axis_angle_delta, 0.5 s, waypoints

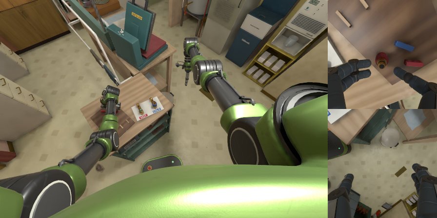R 690 -327 202, 10 -2 -100, 97 -21 10, 126, tips 0 -75 146, 12 74 147, -12 74 147. L 612 267 65, 0 0 -100, 18 98 0, 44, tips 0 31 129, 12 -30 131, -12 -30 131. Base. Camera 97 -15 956, 42 -10 -90, -23 -97 0

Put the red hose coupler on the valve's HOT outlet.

right position: 0.0 0.0 0.0
left position: 0.2 -0.2 -5.2; rotation: -0.23 -0.97 0.04 0.4; gripper: 4.4; thumb: 0.0 0.0 0.0; index: 0.0 0.0 0.0; middle: 0.0 -0.1 0.0
base: 0.0 0.0 0.0
